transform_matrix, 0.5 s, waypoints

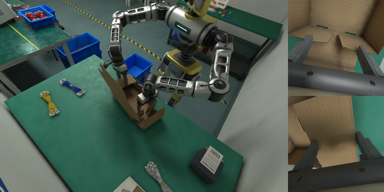R 465 -95 103, 0 31 -95, -1 -95 -31, 75. L 470 154 105, 2 0 -100, -100 0 -2, 89. Base. Camera 806 457 787, -44 -43 -79, -78 62 9
right matrix: 1.000 -0.007 0.002 0.465 -0.007 -0.951 0.309 -0.095 -0.001 -0.309 -0.951 0.103; gripper: 0.075
left matrix: -0.001 -1.000 0.017 0.470 -1.000 0.001 -0.001 0.154 0.001 -0.017 -1.000 0.105; gripper: 0.089
base: 0.000 0.000 0.000

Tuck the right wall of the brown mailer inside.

right matrix: 1.000 -0.008 0.002 0.466 -0.008 -0.996 0.087 -0.068 0.002 -0.087 -0.996 0.096
left matrix: -0.002 -1.000 0.003 0.469 -1.000 0.002 -0.001 0.155 0.001 -0.003 -1.000 0.095; gripper: 0.090
